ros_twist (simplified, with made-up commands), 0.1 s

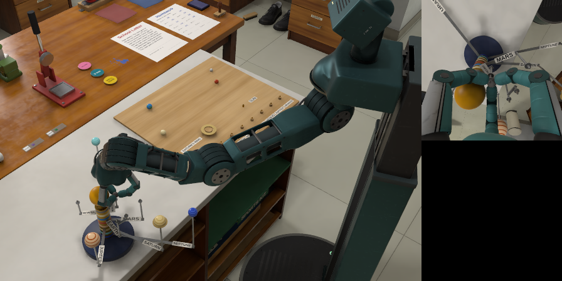R 574 319 187, 3 -2 -100, -81 58 -4, 11, tips 0 -14 136, 12 7 135, -12 7 136. Base. Camera 114 1027 1167, 20 -70 -69, -96 -29 2

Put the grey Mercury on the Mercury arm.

twist: {linear: {x: 0.005, y: -0.002, z: -0.004}, angular: {x: 0.00, y: 0.00, z: 0.06}}
gripper: {position: 0.000}
thumb: {thumb_x: 0.000, thumb_y: 0.000, thumb_z: 0.000}
index: {index_x: 0.000, index_y: 0.000, index_z: 0.000}
middle: {middle_x: 0.000, middle_y: 0.000, middle_z: 0.000}
cmd_vel: {linear: {x: 0.000, y: 0.000}, angular: {z: 0.00}}
